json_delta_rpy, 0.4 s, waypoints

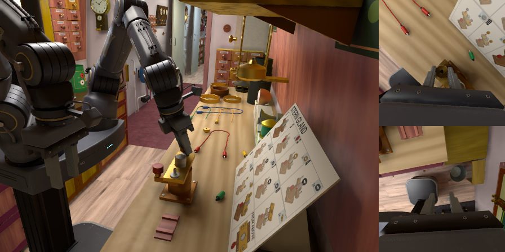R 372 -315 155, -1 0 -100, 6 -100 0, 33. L 514 -18 116, 22 25 -94, 75 -66 0, 28. Base. Camera 750 -629 453, -32 87 -38, 93 36 4

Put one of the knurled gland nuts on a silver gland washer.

{"right": {"position": {"x": -0.1, "y": 0.0, "z": -0.3}, "rotation": {"roll": 0.0, "pitch": -0.1, "yaw": 0.0}}, "left": {"position": {"x": 0.0, "y": 0.0, "z": 0.2}, "rotation": {"roll": 0.0, "pitch": -0.1, "yaw": 0.0}, "grip": 0.39}, "base": {"forward": 0.2, "left": 0.0, "turn_left": 0.0}}
